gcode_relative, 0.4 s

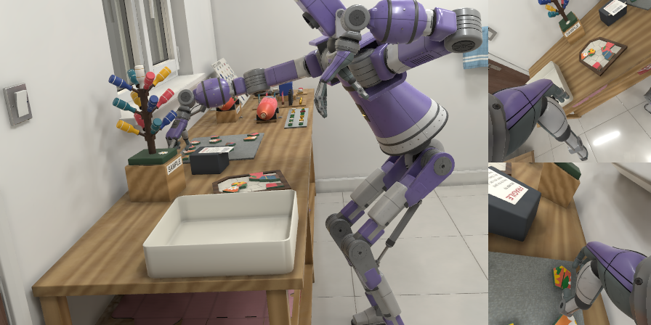R 682 -313 28, -7 -7 -100, 70 71 -10, 29, tips 16 16 107, 16 77 108, 6 44 74, -10 40 66. L 231 412 285, -27 18 -94, -94 16 30, 96, tips 15 12 123, 21 -106 124, 4 -106 125, -12 -107 122. Base. Camera 669 1820 560, -10 -96 -27, -99 14 -11

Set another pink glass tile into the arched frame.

T1 G91 G1 X-5.4 Y7.2 Z-14.6 A0.0 B0.0 C0.5 S29.4
